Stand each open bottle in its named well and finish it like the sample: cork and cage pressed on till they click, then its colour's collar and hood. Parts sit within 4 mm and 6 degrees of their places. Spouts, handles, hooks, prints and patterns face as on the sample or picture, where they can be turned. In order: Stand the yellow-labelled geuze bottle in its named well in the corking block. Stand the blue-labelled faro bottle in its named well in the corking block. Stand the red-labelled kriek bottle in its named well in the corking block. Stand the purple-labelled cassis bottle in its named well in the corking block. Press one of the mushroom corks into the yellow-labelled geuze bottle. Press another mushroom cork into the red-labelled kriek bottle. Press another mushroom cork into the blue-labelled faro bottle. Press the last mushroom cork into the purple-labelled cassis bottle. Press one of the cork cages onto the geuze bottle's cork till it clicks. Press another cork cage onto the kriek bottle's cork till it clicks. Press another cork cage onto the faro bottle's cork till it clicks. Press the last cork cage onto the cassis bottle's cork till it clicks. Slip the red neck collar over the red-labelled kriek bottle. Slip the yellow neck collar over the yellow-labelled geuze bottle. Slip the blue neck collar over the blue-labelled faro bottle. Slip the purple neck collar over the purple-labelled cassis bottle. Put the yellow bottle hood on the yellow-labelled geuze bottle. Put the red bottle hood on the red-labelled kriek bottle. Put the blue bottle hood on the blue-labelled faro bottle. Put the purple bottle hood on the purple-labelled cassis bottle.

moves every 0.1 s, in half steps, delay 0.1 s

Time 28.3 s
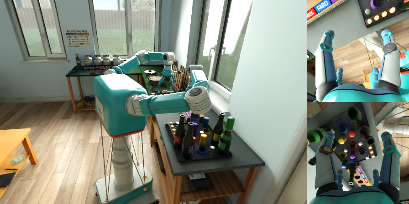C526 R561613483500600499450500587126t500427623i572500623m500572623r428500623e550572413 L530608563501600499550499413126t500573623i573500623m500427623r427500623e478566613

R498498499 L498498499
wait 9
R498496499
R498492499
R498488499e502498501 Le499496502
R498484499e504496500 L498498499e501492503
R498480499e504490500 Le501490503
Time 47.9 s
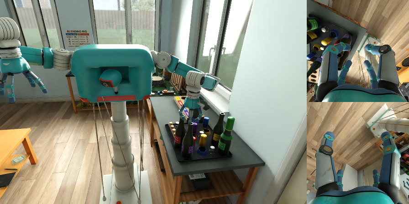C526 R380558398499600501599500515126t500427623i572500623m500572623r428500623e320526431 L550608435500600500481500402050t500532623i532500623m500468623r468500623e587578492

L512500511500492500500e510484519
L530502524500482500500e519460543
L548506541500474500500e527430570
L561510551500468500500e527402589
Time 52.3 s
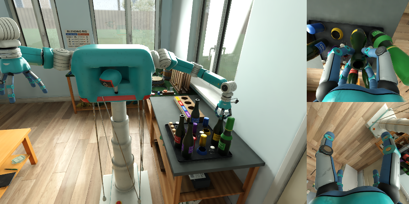C526 R380558398499600501599501515126t500427623i572500623m500572623r428500623e320526431 L617637489500600500586500449028t500522622i520500622m500482621r480500622e577575549

Lt500478487i469500479m500530480r531500479
Lt500479488m500528481
Lr529500480
hold
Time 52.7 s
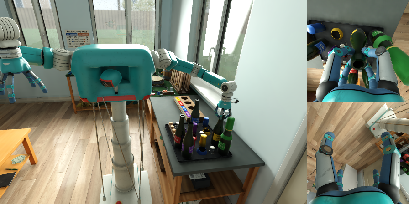C526 R380558398499600501599501515126t500427623i572500623m500572623r428500623e320526431 L617638489500600501586500449024t500520621i518500621m500484621r482500621e577575549

hold
hold
hold
L499494502
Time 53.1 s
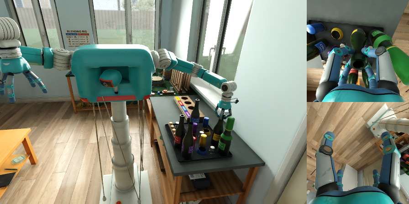C526 R380558398499600501599501515126t500427623i572500623m500572623r428500623e320526431 L617638489500600500586500449024t500520621i518500621m500484621r482500621e577575549

hold
hold
L500478500
L500460500
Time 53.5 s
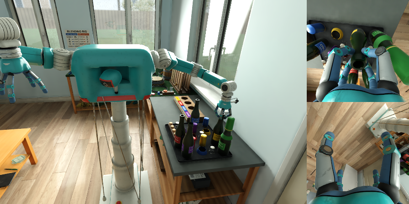C526 R380558398499600501599501515126t500427623i572500623m500572623r428500623e320526431 L617637489500600501586500449024t500520621i518500621m500484621r482500621e577574550

L500444500500506500500
L499436506500512500500
L497432521500518500500e494474522
L492434542500522500500
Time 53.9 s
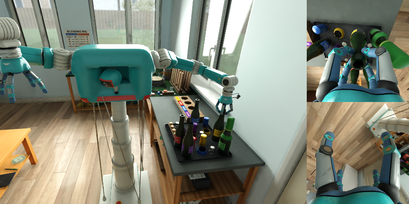C526 R380558398499600501599501515126t500427623i572500623m500572623r428500623e320526430 L617625490501600500582500443024t500520621i518500621m500484621r482500621e577568553

L488438565499524502500
L487444583499526502500
L489452595500526500500e448502555
L494460600500526500500e442510552
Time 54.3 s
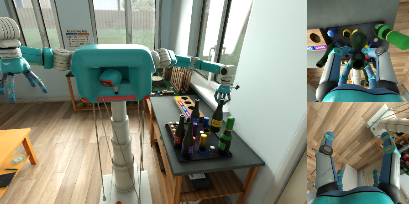C526 R380558398499600501599501515126t500427623i572500623m500572623r428500623e320526430 L614613505500600500570500429023t500520621i518500621m500484621r482500621e568565564

L496470604502524501500e444500549
L496476604502524501500e448508539
L497480602500526500500e448508535
L498484605500526500500e449498533
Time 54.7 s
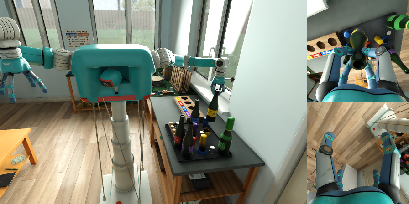C526 R380558398499600501599501515126t500427623i572500623m500572623r428500623e320526430 L614608528501600500556500417023t500520621i518500621m500484621r482500621e556566574

L497490606500526500500e453506526
L495496605500526500500e455508523
L492504603502526501500e459502520
L491508605502526501500e460512514
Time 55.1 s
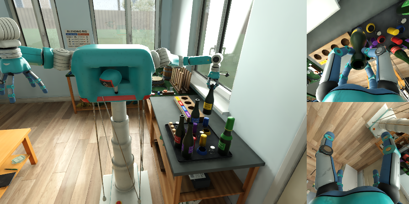C526 R380558398499600501599501515126t500427623i572500623m500572623r428500623e320526430 L613607551501600500538499408024t500520621i518500621m500484621r482500621e545567579

L487516603500526500500i471501481r529501481e461512512
L485522599500526500500i471501481r529501481e465504512
L483522598500526500500i471501481r529501481e471514506
L480522599500526500500i471501481r529501481e475514504
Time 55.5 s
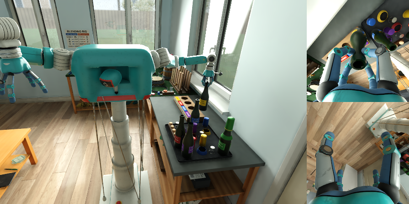C526 R380558398499600501599501515126t500427623i572500623m500572623r428500623e320526430 L610612574501600500520500402023t500521621i518500621m500484621r482500621e538570581

L477520597500526500500i471501481r529501481e480512502
L473516600500526500500i471501481r529501481e483508502
L470514598500526500500i471501481r529501481e486500504
L466508596502526501500i471502481r529502481e491498504
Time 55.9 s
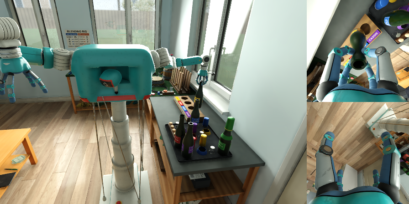C526 R380558398499600501599501515126t500427623i572500623m500572623r428500623e320526431 L605617596501600499501499400024t500521621i518500621m500484621r482500621e534572582

L464502592502528501500i471502481r529502481e493492505
L464500583500528500500i471502481r529502481e496494502
L470498568500526500500i471502481r529502481e500494500
L476502551500524500500i471502481r529502481e504496500
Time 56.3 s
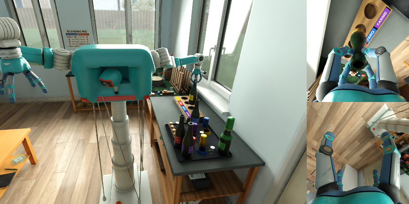C526 R380558398499600500599501515126t500427623i572500623m500572623r428500623e320526431 L598619616500600499481499402023t500521621i518500621m500484621r482500621e533571583

L486504533500520500500i471502481r529502481
L493506517502516501500i471502481r529502481
L497502505i471502481r529502481
Li471502481r529502481
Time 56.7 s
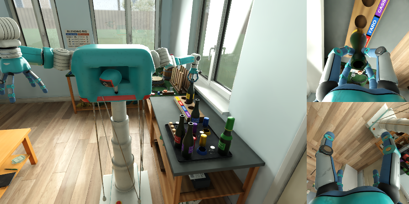C526 R380558398499600500599501515126t500427623i572500623m500572623r428500623e320526431 L595621622500600500467500405023t500521621i518500621m500484621r482500621e534570583

Li471502481r529502481
Li471502481r529502481
Li471502481r529502481
Li471502481r529502481
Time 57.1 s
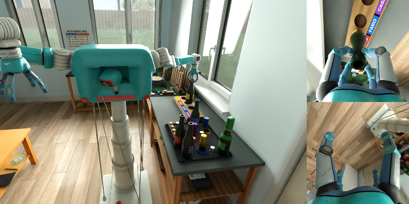C526 R380558398499600500599501515126t500427623i572500623m500572623r428500623e320526431 L595621622500600500467500405023t500521621i518500621m500484621r482500621e534570583

Li471502481r529502481
L501496498i471502481r529502481
Li471502481r529502481
Li471502481r529502481
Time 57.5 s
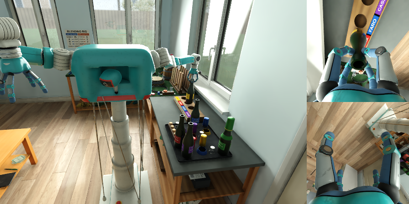C526 R380558398499600500599501515126t500427623i572500623m500572623r428500623e320526431 L595622622500600500468500405023t500521621i518500621m500484621r482500621e534570583

Li471502481r529502481
Li471502480r529502480
Li471502480r529502480 B496500500
Li471502481m500526482r529502481 B485500500
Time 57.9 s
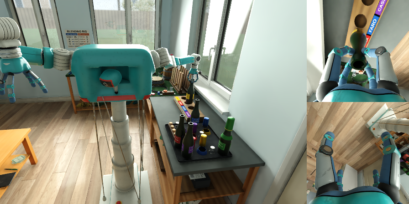C526 R380558398499600501599501515126t500427623i572500623m500572623r428500623e320526431 L595621622500600500468500405023t500521621i518500621m500484621r482500621e534570583

Li471502481r529502481 B471500499
L497500510498500499500i471503481r529503481 B459500498
Li471503480r529503480 B450500497
Li471503480r529503480 B445500496
